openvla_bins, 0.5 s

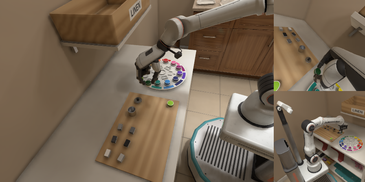R 60 -51 798, 10 70 71, -99 10 4, 14, tips 21 42 176, 22 91 178, 9 64 89, -15 61 79, -31 60 72. Camera 1438, -11 -68 -72

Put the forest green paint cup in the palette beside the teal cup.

134 96 176 129 130 131 0 128 128 128 128 128 128 128 128 128 128 128 128 128 128 128
